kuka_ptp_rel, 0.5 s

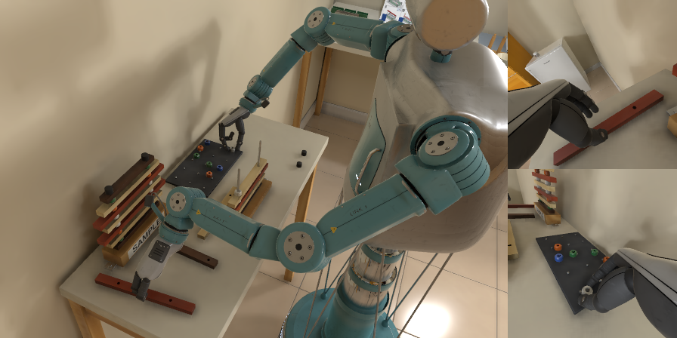R joints 84 50 -134 75 21 19 103, 490 -283 23, -13 48 -87, 96 26 0, 9, tips 16 29 125, 15 62 125, 6 43 74. L joints 52 20 -51 60 7 -87 113, 605 298 52, 24 -5 -97, -20 -98 0, 34, tips 15 -23 124, 21 -71 126, 4 -71 125. Torso joints 419. Camera 353 841 892, 4 -76 -65, -99 -10 6

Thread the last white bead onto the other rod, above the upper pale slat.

R: PTP_REL {A1 0.53, A2 0.11, A3 -0.30, A4 0.43, A5 -0.07, A6 -0.17, A7 0.21}
R: GRIP(0.0)
R: SET_thumb({thumb_x 1.7, thumb_y 18.8, thumb_z -6.9})
R: SET_index({index_x 3.8, index_y -17.9, index_z -6.4})
R: SET_middle({middle_x 0.1, middle_y 0.0, middle_z -4.8})
L: PTP_REL {A1 -0.05, A2 0.08, A3 0.01, A4 0.19, A5 0.01, A6 -0.08, A7 0.02}
